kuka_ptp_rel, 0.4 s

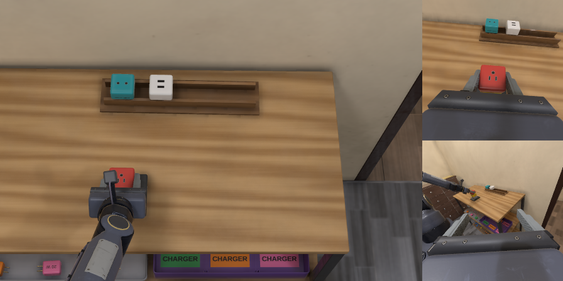R joints 46 -7 -1 136 58 79 46, 306 -199 1061, 48 84 -25, 84 -52 -12, 110. L joints 95 41 54 110 7 -8 111, 441 545 854, 75 17 -63, 22 -98 -1, 53. Torso joints 488. Base. Camera -64 293 2265, 41 6 -91, 22 -98 4

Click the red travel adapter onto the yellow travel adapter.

R: PTP_REL {A1 -0.03, A2 -0.07, A3 0.04, A4 -0.01, A5 0.03, A6 -0.02, A7 0.09}
L: PTP_REL {A1 -0.32, A2 1.33, A3 -0.40, A4 -0.31, A5 -0.41, A6 -0.66, A7 -0.53}
L: GRIP(43.8)
